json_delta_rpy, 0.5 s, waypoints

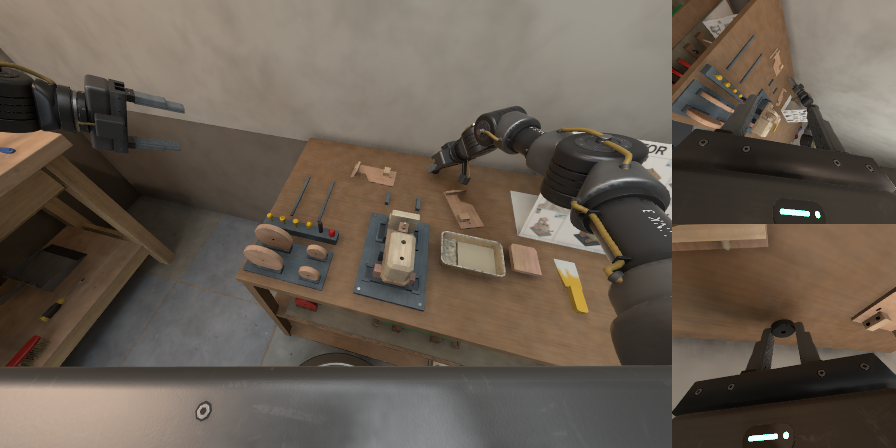R 774 -348 821, 46 16 -87, -32 95 0, 31. L 557 317 1122, 43 -75 -51, 25 -44 86, 71. Base. Head 0 55. Camera 122 0 1410, 57 0 -82, 0 -100 0

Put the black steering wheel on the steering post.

{"right": {"position": {"x": -49.9, "y": 37.8, "z": 42.9}, "rotation": {"roll": -1.1, "pitch": 4.4, "yaw": 31.0}, "grip": 0.18}, "left": {"position": {"x": 0.2, "y": 0.2, "z": -0.2}}}
